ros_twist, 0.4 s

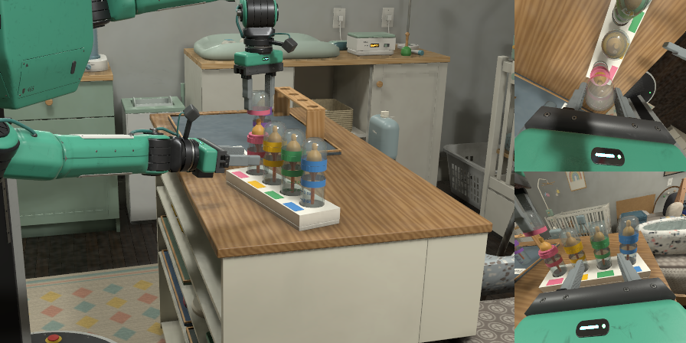R 604 9 974, 67 73 -14, 74 -67 0, 64. L 561 202 1046, 1 0 -100, -51 -86 -1, 52. Base. Camera 1116 -1316 1385, -33 90 -30, 94 35 1

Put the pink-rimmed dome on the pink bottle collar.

right_twist: {linear: {x: 0.000, y: 0.000, z: 0.000}, angular: {x: 0.00, y: 0.00, z: 0.00}}
right_gripper: {position: 0.064}
left_twist: {linear: {x: 0.000, y: 0.001, z: -0.073}, angular: {x: 0.00, y: 0.00, z: 0.00}}
left_gripper: {position: 0.051}
cmd_vel: {linear: {x: 0.000, y: 0.000}, angular: {z: 0.000}}
